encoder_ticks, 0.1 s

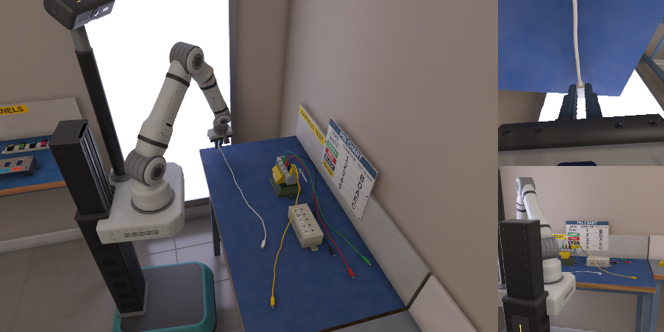R joints -49 36 120 45 22 -102, 337 402 46, -10 28 -95, -95 -32 0, 10. Torso joints 567. Base. Camera 274 -946 1047, 12 75 -64, 99 -15 2
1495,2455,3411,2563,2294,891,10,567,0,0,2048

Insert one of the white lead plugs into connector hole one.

1484,2420,3380,2276,2352,1149,0,567,0,0,2048
